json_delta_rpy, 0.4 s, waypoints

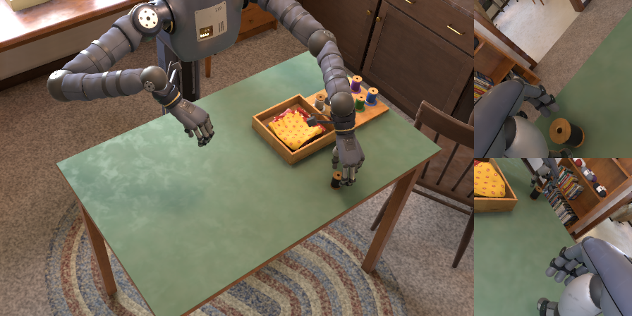R 472 -275 173, 7 5 -100, 81 57 9, 29, tips 15 25 124, 21 69 125, 4 69 125, -13 70 121, -27 72 110. L 753 61 59, 0 0 -100, -96 29 0, 52, tips 15 -13 124, 24 -80 126, 6 -80 125, -10 -40 66, -21 -39 60. Base. Camera 1394 -838 1310, -52 40 -75, 57 82 4

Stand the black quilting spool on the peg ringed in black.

{"right": {"position": {"x": 0.2, "y": 0.2, "z": -0.2}, "rotation": {"roll": 0.1, "pitch": 0.0, "yaw": 0.4}, "thumb": {"thumb_x": 0.1, "thumb_y": -0.1, "thumb_z": 0.0}, "index": {"index_x": 0.0, "index_y": 0.5, "index_z": -0.7}, "little": {"little_x": 0.0, "little_y": 0.2, "little_z": 0.0}}, "left": {"position": {"x": 0.0, "y": 0.0, "z": -16.0}, "rotation": {"roll": 0.3, "pitch": -0.4, "yaw": 0.6}, "thumb": {"thumb_x": 0.1, "thumb_y": 0.3, "thumb_z": 0.0}, "index": {"index_x": 0.0, "index_y": -0.2, "index_z": 0.0}, "middle": {"middle_x": 0.0, "middle_y": -0.1, "middle_z": 0.0}, "ring": {"ring_x": -0.1, "ring_y": -0.4, "ring_z": -0.8}, "little": {"little_x": -0.4, "little_y": -0.1, "little_z": -0.5}}, "base": {"forward": 0.2, "left": 0.0, "turn_left": 0.0}}
